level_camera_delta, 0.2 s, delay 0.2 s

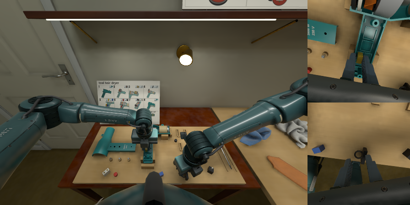R 133 494 165, 0 100 0, 93 0 37, 30. L -39 491 265, 0 100 0, 100 0 -1, 15. Base. Head 0 38. Camera 1290, 0 61 79, 100 0 0

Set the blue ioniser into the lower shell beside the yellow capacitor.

R465491500 L470462484500482500500
